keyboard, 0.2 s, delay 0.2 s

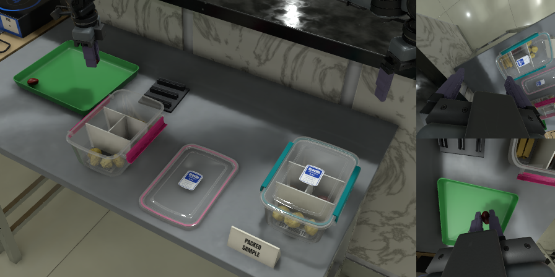R -323 851 1229, 0 100 0, -15 0 -99, 18. L 417 678 879, 0 100 0, -94 0 -34, 94. Base. Camera 1778, 0 69 73, 100 -1 0

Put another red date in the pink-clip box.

R> d26 r4 s44 q14 x2
